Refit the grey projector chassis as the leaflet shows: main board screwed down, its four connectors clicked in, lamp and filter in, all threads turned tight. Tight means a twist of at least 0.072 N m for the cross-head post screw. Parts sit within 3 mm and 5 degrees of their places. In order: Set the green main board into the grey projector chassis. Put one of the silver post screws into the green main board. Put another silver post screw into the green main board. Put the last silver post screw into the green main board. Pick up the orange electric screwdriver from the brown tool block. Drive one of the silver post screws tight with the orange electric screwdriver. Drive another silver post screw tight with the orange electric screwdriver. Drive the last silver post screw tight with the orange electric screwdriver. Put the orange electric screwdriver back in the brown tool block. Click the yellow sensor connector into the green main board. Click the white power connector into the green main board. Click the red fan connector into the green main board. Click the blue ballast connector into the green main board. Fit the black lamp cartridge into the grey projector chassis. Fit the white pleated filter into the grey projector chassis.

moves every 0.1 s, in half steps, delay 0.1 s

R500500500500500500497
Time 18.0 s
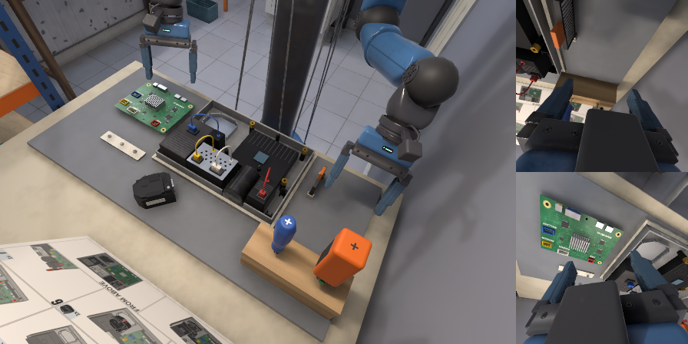C556 R456613395495596473600506505094e485579483 L556613314471586458586504450094e579579416

R498500501500492504500 L499494498498508496500
R496500500501480508491 L498484496495520489494
R491500500502462514500 L496472495491536480500
R485502500503444521494 L495462493487552471489
R483502501504434524500 L494454492485562465500
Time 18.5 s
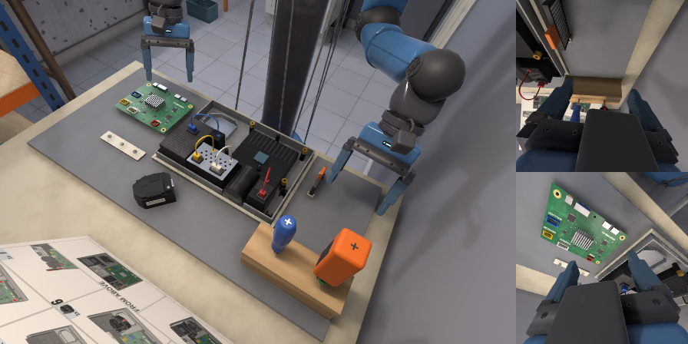C556 R454614395492596473593517533079e485579483 L555607313473587460569489429093e579578412

R485502500503430527494 L493452490485566465486
R484502498503430527500 L495454489486566464500
R483502501505430526496 L495454489484564463496
R485502500505430526500 L492454486485564465500
R485502500507430525500 L491458484485566467500
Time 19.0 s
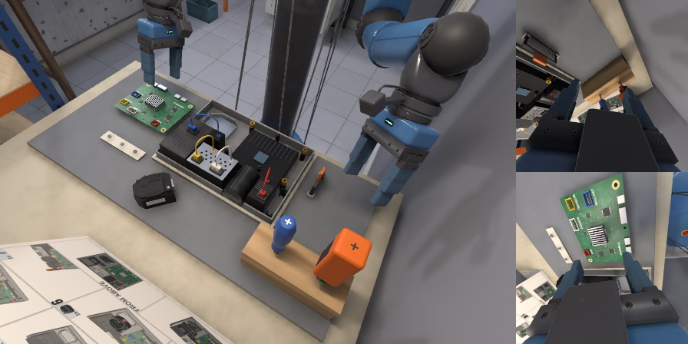C556 R450614395488595470552532580069e486579484 L553595310478590461514463408075e577577405

R485502500507430525500 L488462479485568467500
R485502500509430525497 L487466475485566467497
R485502500511430526500 L483470472484568470500
R485502500511432526500 L480474470485568472500
R486502502511432526500 L478478466485568472500
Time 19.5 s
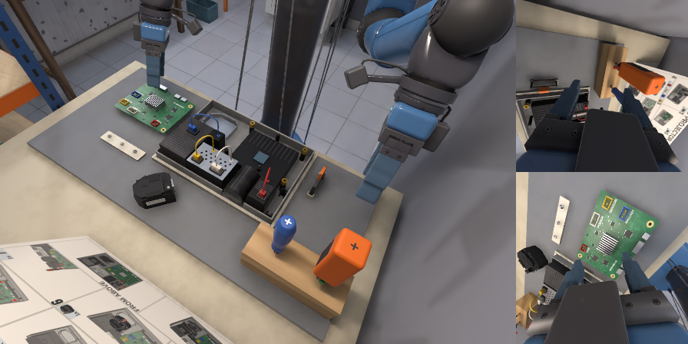C556 R445615395485594469476527593066e487579483 L549585302481590461439458432072e573572393

R483502501513430525500 L477482462485570472500
R483502501513430525500 L474484461486570473500
R485502500513432525500 L473484459488570473500
R487502501512444521500 L473484459488568473500
R489502500509458516500 L473484459486568473500
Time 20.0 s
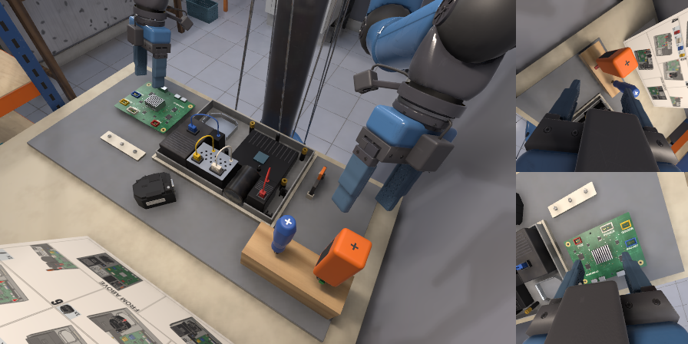C556 R441616395483594471422505562066e487579482 L542581291479591463404475492072e569566381

R494500501505476511500 L476486460486570473500
L476486460486570473500
R503500501500498500500 L478486466488558477500
L483490477491542484500
R500500500 L492494486496526491500
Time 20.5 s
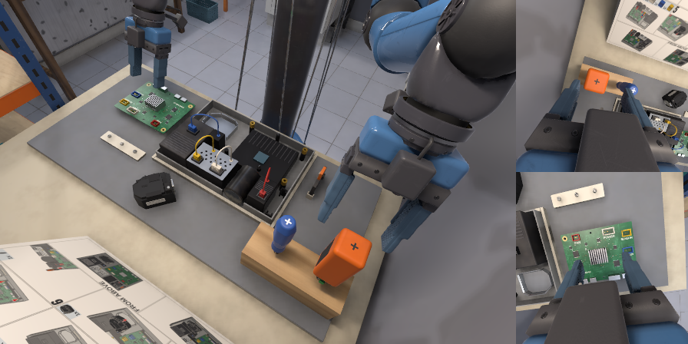C556 R440616395482594471415500552066e487579482 L535577282479591465413498549072e566558372

L498498495498510496500
hold
L501498502
L501498502
B497502500
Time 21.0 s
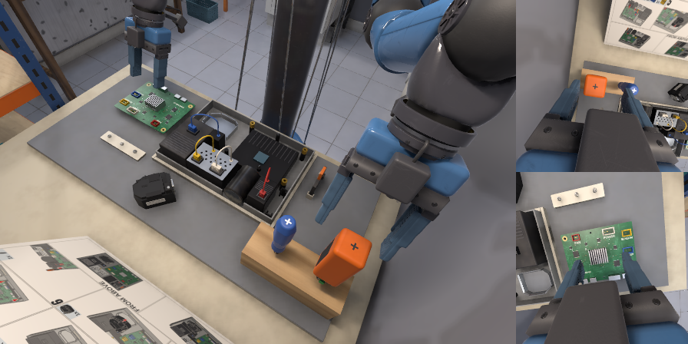C556 R440616395482594471415500553066e487579481 L535577281479591466415500553072e566557371

B491507500
B486512500
B487511500
hold
hold
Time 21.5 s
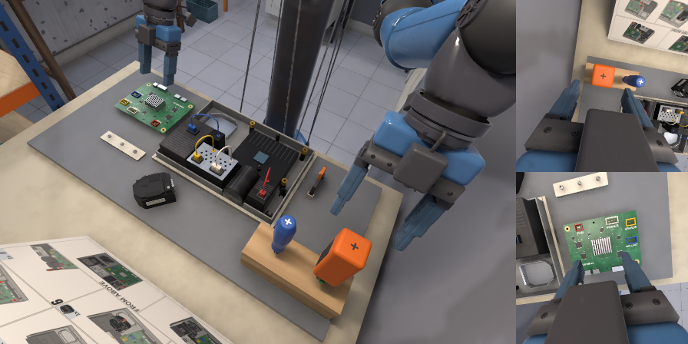C556 R447615399482594471415500553066e492579484 L541577285478591465415500552072e571558374

hold
hold
hold
hold
hold
